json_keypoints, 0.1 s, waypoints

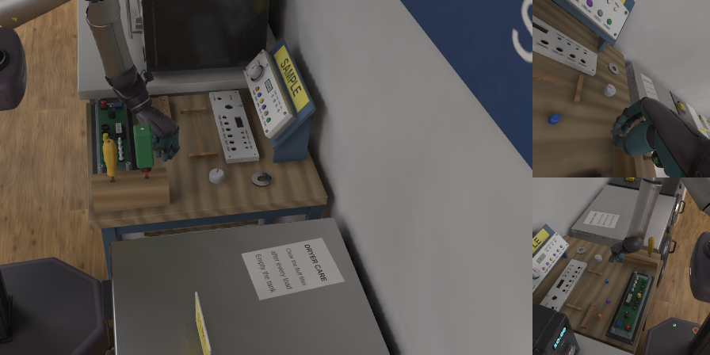R 469 -100 80, -9 -15 -98, 84 -55 1, 7, tips 14 35 125, 24 57 126, 6 57 126, -10 41 61, -22 41 55. Base. Camera 297 -1507 1209, 24 72 -65, 96 -27 5
{"arm": {"points": [479.4, -81.7, 197.9, 457.4, -92.4, 79.6, 479.6, -107.0, 79.8], "thumb": [14.4, 35.4, 124.9], "index": [24.2, 57.1, 126.0], "middle": [5.9, 56.9, 125.6], "ring": [-10.3, 41.1, 60.9], "little": [-21.8, 40.5, 55.1]}, "base": [0.0, 0.0, 0.000]}

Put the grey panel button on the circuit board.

{"arm": {"points": [389.0, -9.0, 208.9, 372.7, -25.4, 90.8, 391.3, -32.7, 90.9], "thumb": [14.9, 41.8, 123.6], "index": [23.6, 52.9, 124.3], "middle": [5.7, 54.2, 124.7], "ring": [-9.6, 40.4, 61.4], "little": [-21.3, 40.3, 55.5]}, "base": [-0.1, 0.1, 0.000]}
